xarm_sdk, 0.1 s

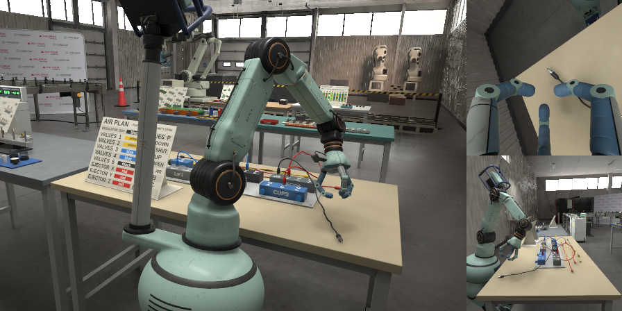R 228 -295 126, -51 -26 -82, 73 38 -57, 33, tips 0 -24 132, 21 13 132, -21 12 132. Base. Camera -805 -393 510, 88 40 -25, 42 -91 3
arm.set_servo_cartesian([227.6, -295.2, 125.8, -145.1, 0.1, 117.5])
arm.set_gripper_position(199)
arm.move_thumb(0.0, -24.4, 132.2)
arm.move_index(21.4, 12.7, 132.2)
arm.move_middle(-21.4, 12.1, 132.4)
base.move(0.0, 0.0, 0.0)

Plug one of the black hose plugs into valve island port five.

arm.set_servo_cartesian([213.1, -303.4, 72.2, -144.9, 0.3, 118.5])
arm.move_thumb(0.0, -24.4, 132.0)
arm.move_index(21.4, 12.4, 131.9)
arm.move_middle(-21.9, 12.1, 131.9)
base.move(0.1, 0.0, 0.0)
